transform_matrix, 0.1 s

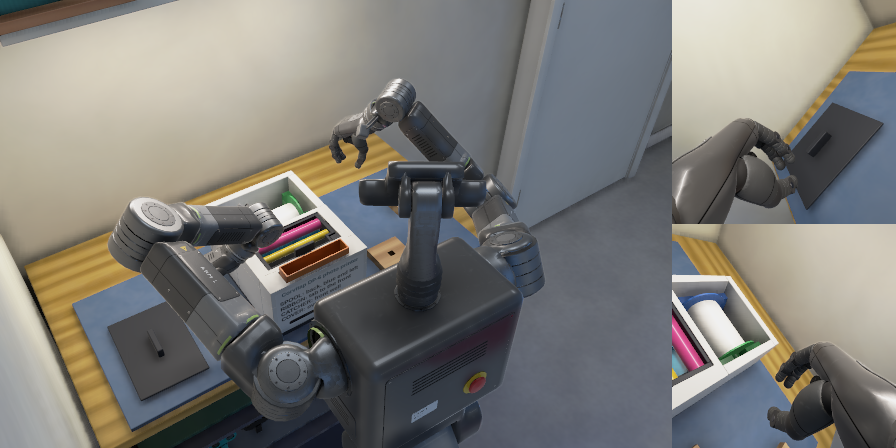R 546 -224 276, 3 -1 -100, 90 43 2, 32, tips 15 23 124, 24 71 126, 7 70 126, -10 40 66, -22 39 60. L 435 219 158, -7 27 -96, -25 -94 -25, 13, tips 15 -33 124, 24 -61 126, 6 -61 125, -10 -41 66, -22 -39 60. Base. Camera -500 436 1222, 63 -37 -68, -52 -85 -1
right matrix: -0.427 0.904 0.025 0.546 0.904 0.427 -0.009 -0.224 -0.019 0.019 -1.000 0.276; gripper: 0.032; thumb: 0.015 0.023 0.124; index: 0.024 0.071 0.126; middle: 0.007 0.070 0.126; ring: -0.010 0.040 0.066; little: -0.022 0.039 0.060
left matrix: 0.966 -0.246 -0.075 0.435 -0.217 -0.938 0.271 0.219 -0.137 -0.246 -0.960 0.158; gripper: 0.013; thumb: 0.015 -0.033 0.124; index: 0.024 -0.061 0.126; middle: 0.006 -0.061 0.125; ring: -0.010 -0.041 0.066; little: -0.022 -0.039 0.060
base: 0.000 0.000 0.000

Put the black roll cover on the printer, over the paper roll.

right matrix: -0.427 0.904 0.025 0.546 0.904 0.427 -0.010 -0.224 -0.020 0.019 -1.000 0.276; little: -0.021 0.039 0.060
left matrix: 0.992 -0.121 -0.045 0.452 -0.113 -0.980 0.163 0.266 -0.064 -0.157 -0.986 0.135; little: -0.021 -0.039 0.059
